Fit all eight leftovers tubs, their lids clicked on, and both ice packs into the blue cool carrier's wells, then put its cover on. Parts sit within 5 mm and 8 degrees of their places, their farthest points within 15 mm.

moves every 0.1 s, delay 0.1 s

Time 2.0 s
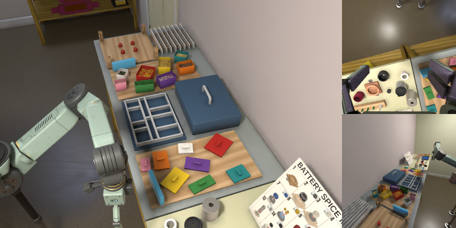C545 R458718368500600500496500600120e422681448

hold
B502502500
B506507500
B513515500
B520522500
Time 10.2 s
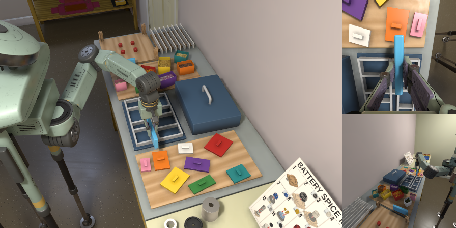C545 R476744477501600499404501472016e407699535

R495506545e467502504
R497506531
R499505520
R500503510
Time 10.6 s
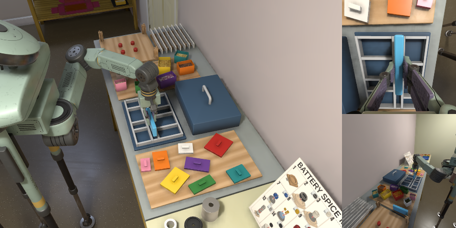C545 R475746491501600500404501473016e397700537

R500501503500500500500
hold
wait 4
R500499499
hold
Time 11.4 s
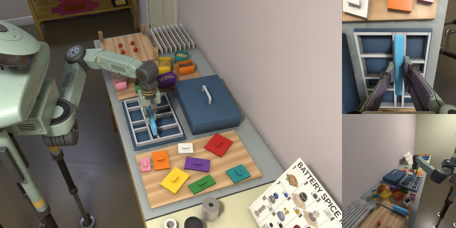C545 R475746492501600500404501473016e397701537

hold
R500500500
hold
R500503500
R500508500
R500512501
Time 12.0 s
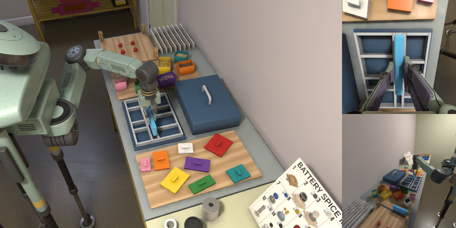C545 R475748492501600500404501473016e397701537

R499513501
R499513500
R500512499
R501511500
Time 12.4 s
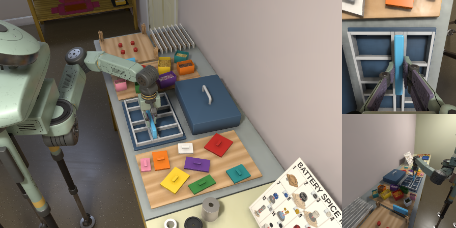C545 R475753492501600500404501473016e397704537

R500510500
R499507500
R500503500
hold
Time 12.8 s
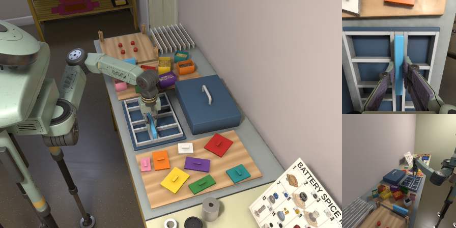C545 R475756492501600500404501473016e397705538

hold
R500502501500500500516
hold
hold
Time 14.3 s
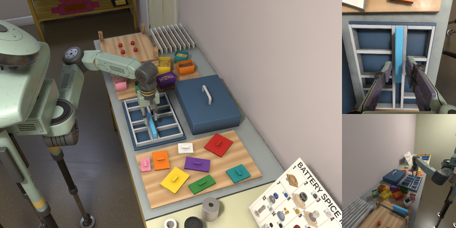C545 R472748499501600500405501468033e389702537

R484489546500482501500e465478491
R484492546500481500500e468484491
R484495545500480500500
R483496546500479500500
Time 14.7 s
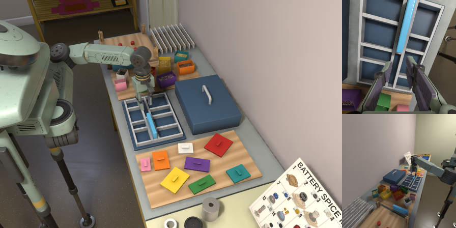C545 R466743518501600499417501445032e376696534

R484497545501479500500
R483498545501479500500
R484499544500480501500
R484500545500480501500
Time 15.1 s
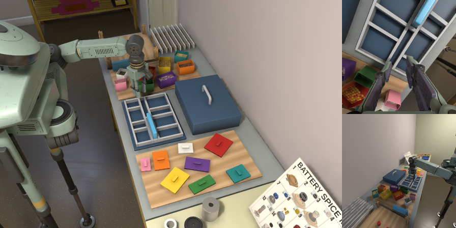C545 R459742536501600500437500423033e369696532

R484500544501480500500
R484500545501480500500
R484500545501480500500
R484501546500479500500
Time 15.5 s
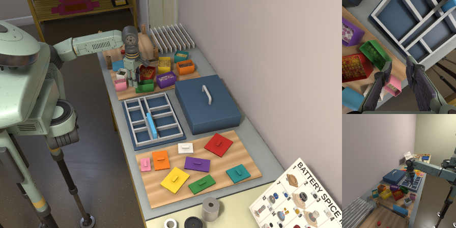C545 R453742555501600500461500408033e366696531

R483500545500479500500
R484500545501480500500
R484500545501480501500
R484501545501480500500
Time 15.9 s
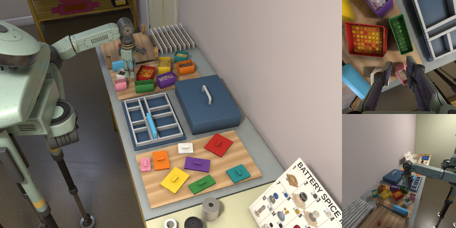C545 R446742573501600499489500401033e367696532

R484501545501480500500
R484501545501480500500
R484502547501480501500
R483502548501481500500
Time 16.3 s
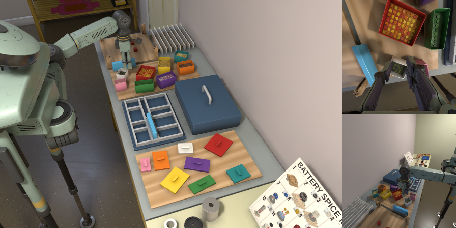C545 R439742592501600499518499402033e373697533

R484504545501486500500
R487504538501492500500
R491506528501496500500
R495506518
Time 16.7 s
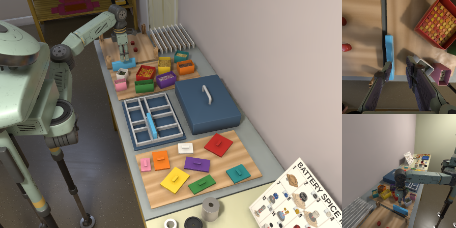C545 R433744609501600499535499406033e384699536

R498504509
hold
hold
hold
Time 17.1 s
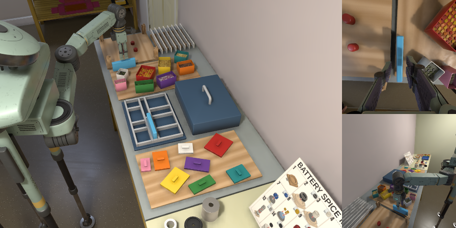C545 R432745612501600500536500407033e385700536

R500507498500500501500
R500514497
R500521498
R500522499
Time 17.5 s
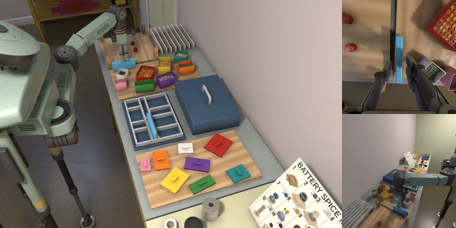C545 R432749611500600500536500407033e383702536

R500518500
R500513500500501500467
R500508500
R500504500
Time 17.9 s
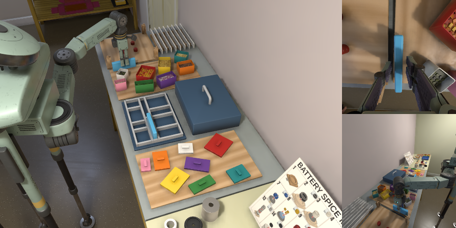C545 R432755611500600500535500406032e382704537

hold
hold
hold
hold
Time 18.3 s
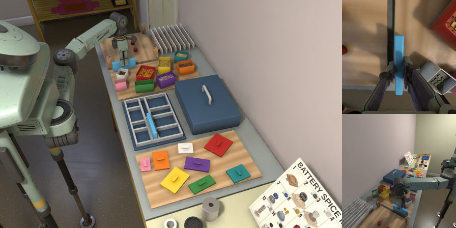C545 R432756611500600500535500406017e382705537

hold
R500493500
R501484499500501500500
R502473496500503500500
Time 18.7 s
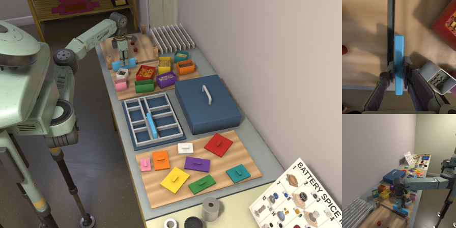C545 R432755611500600500535500406016e382704537

R503468493500506500500
R505466487500511500500
R507469482500515500500
R509473476500518500500
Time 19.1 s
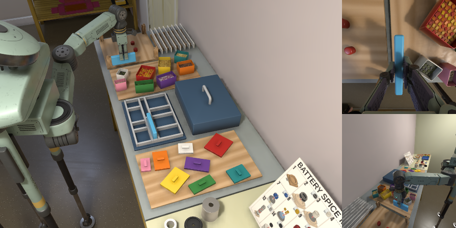C545 R434742608500600500524500403016e381697535

R510479473499519500500
R511484470499520500500
R513487468499520500500
R513491468500520500500
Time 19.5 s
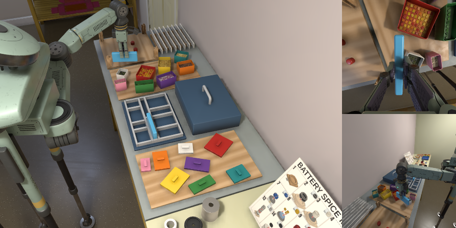C545 R438734596500600501496501400016e376693533

R514494467499520500500
R513497466499520500500
R514498465499520500500
R513499466499519500500
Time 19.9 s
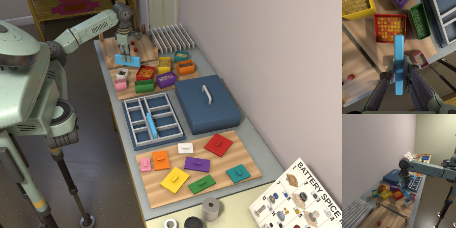C545 R443732582500600501469501405016e371692531

R514500466499519500500
R513502466499520500500
R513503466500520500500
R513504466500520500500
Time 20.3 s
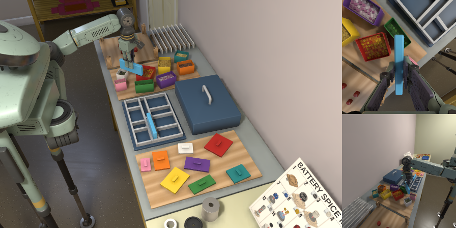C545 R449732568500600501443500418016e369692531

R514504467499519500500
R514504467499519500500
R513504467499519500500
R513504467499519500500
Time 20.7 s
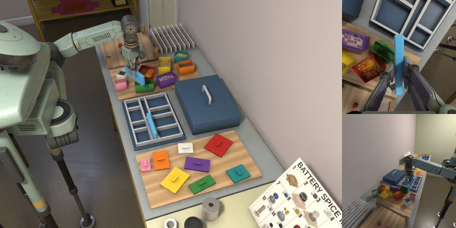C545 R454734554500600501423500436016e370694531

R513504466499520500500
R514505465500519500500
R514505465500518500500
R514506465500515500500
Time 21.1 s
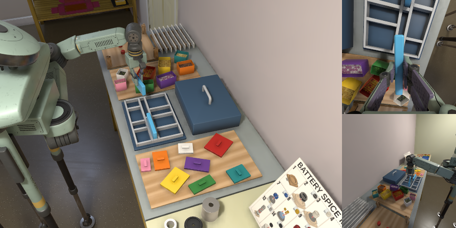C545 R460736540500600501408500460016e373695533

R513506467499511500500
R510506474499506500500
R506505484
R503504492
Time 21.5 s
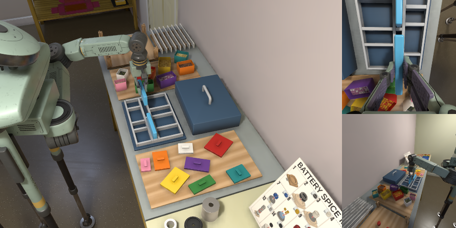C545 R464738529500600501404500472016e376696534

hold
hold
hold
hold
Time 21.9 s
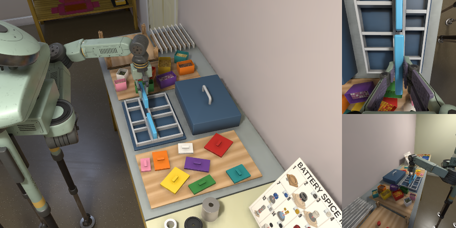C545 R465739527500600500404500472016e377696534

hold
R500500501
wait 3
R500506500
R500514500
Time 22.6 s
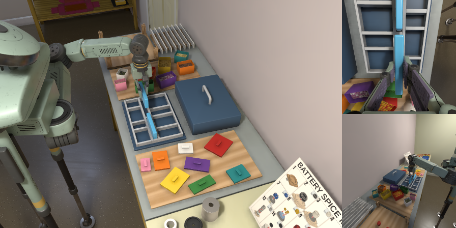C545 R465739527500600500404500472016e377696534

R500522500
R500525499
R499523499
R500518500500500499500
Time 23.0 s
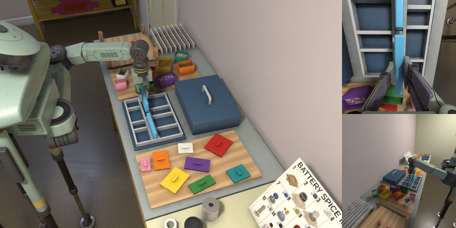C545 R465748527500600500404500472016e376701535

R500514500
R500513500
R500512500
R500510500
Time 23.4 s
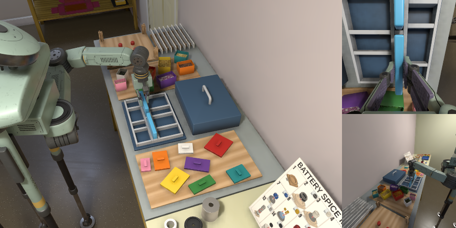C545 R465754527500600500404500472016e375704535

R500506500
R500502500
hold
hold
R500501500500500500516
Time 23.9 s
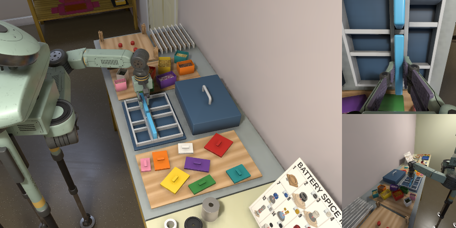C545 R465756527500600500404500472016e375704536

hold
hold
hold
hold
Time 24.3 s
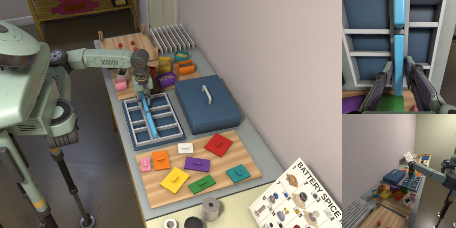C545 R465756527500600500404500472032e375705536

hold
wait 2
R500493500
R501484498
R505475493500498500500
